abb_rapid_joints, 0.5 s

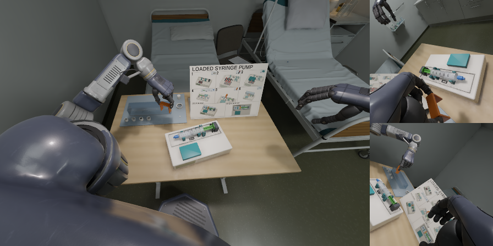R joints 59 77 -57 85 114 -80 -44, 505 -200 1186, 12 32 -94, 33 88 34, 47, tips 15 16 124, 21 78 126, 4 77 125, -13 78 122, -28 80 109. L joints 69 71 -67 86 104 -98 -66, 434 299 1062, 0 0 -100, -9 100 0, 26, tips 15 -18 124, 16 -74 125, 6 -45 63, -10 -43 56, -22 -42 51. Torso joints 643. Base. Head 26 54. Camera 99 33 1495, 52 26 -81, 44 -90 0
T_ROB_R: MoveAbsJ [58.7,77.2,-57.4,85.1,114.1,-80.3,-43.8], vmax, fine, tool0;
T_ROB_R: g_MoveTo 46.7;
T_ROB_R: Set_thumb [14.7,15.7,124.3];
T_ROB_R: Set_index [21.2,77.5,125.7];
T_ROB_R: Set_middle [3.8,77.3,125.0];
T_ROB_R: Set_ring [-12.5,78.1,121.6];
T_ROB_R: Set_little [-27.7,79.7,109.3];
T_ROB_L: MoveAbsJ [68.8,71.2,-67.1,86.4,104.3,-97.6,-66.2], vmax, fine, tool0;
T_ROB_L: g_MoveTo 26.2;
T_ROB_L: Set_thumb [15.3,-18.4,124.2];
T_ROB_L: Set_index [16.2,-74.4,125.4];
T_ROB_L: Set_middle [6.2,-44.8,62.9];
T_ROB_L: Set_ring [-9.8,-42.9,55.8];
T_ROB_L: Set_little [-21.8,-41.8,51.2];
Set_torso [643.1];
Set_base [0.0,0.0,0.0];
Set_head [26.2,54.1];

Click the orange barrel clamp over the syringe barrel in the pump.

T_ROB_R: MoveAbsJ [58.8,77.1,-57.4,85.1,114.1,-80.3,-43.8], vmax, fine, tool0;
T_ROB_R: g_MoveTo 47.0;
T_ROB_R: Set_thumb [14.8,15.5,124.3];
T_ROB_R: Set_index [21.3,77.6,125.7];
T_ROB_R: Set_ring [-12.5,78.2,121.6];
T_ROB_R: Set_little [-27.6,79.0,109.3];
T_ROB_L: MoveAbsJ [54.2,71.4,-71.7,85.6,107.5,-102.6,-80.5], vmax, fine, tool0;
T_ROB_L: g_MoveTo 10.7;
T_ROB_L: Set_thumb [19.3,-57.5,111.1];
T_ROB_L: Set_index [20.9,-35.5,110.2];
T_ROB_L: Set_middle [6.2,-44.9,62.9];
T_ROB_L: Set_ring [-10.0,-42.3,56.0];
T_ROB_L: Set_little [-21.2,-41.3,51.5];
Set_base [0.0,-0.1,0.0];
